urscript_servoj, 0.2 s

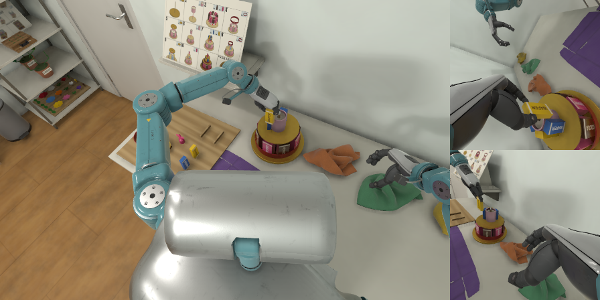R joints 51 43 -31 115 68 -80 38, 482 -147 292, -14 40 -91, 94 33 0, 63, tips 15 8 124, 21 85 125, 4 86 125. L joints 95 52 -90 83 114 -55 -70, 575 236 266, 34 2 -94, -5 100 0, 16, tips 15 -25 124, 15 -67 125, 7 -45 63. Torso joints 341. Base. Camera -7 -57 990, 41 39 -83, 55 -83 -12
servoj([0.8959, 0.7446, -0.5333, 2.0134, 1.1856, -1.3975, 0.6696]) # right
rq_move(88) # right
set_thumb([0.015, 0.008, 0.124]) # right
set_index([0.021, 0.085, 0.125]) # right
set_middle([0.004, 0.086, 0.125]) # right
servoj([1.6604, 0.9007, -1.5725, 1.4517, 1.9942, -0.9615, -1.2206]) # left
rq_move(214) # left
set_thumb([0.015, -0.025, 0.124]) # left
set_index([0.015, -0.067, 0.125]) # left
set_middle([0.007, -0.045, 0.063]) # left
set_torso([0.341])
set_base([0.000, 0.000, 0.0000])

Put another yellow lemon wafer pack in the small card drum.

servoj([0.8952, 0.7447, -0.5328, 2.0133, 1.1864, -1.3967, 0.6692]) # right
rq_move(87) # right
set_middle([0.004, 0.085, 0.125]) # right
servoj([1.6531, 0.8565, -1.5530, 1.3979, 2.0186, -0.9950, -1.2800]) # left
rq_move(255) # left
set_thumb([0.016, -0.036, 0.121]) # left
set_index([0.016, -0.056, 0.123]) # left
set_base([0.000, 0.000, -0.0003])
